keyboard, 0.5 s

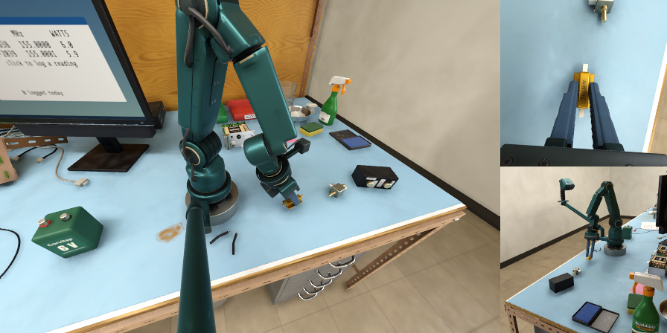R 118 369 286, 44 87 22, 46 -1 -89, 15. Camera 414, 0 66 75, 100 0 0

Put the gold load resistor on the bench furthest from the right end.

> f21 w5 q1 x15
